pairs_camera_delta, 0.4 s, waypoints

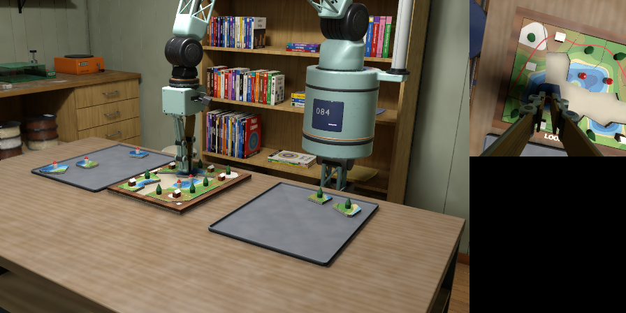R -153 22 1452, -2 96 29, -46 25 -85, 12. Camera 1298, 2 -96 -29

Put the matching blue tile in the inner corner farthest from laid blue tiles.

position x=+0 y=+1 z=+0 rotation rx=+0.2 ry=+0.5 rz=+0.0 grip=+14
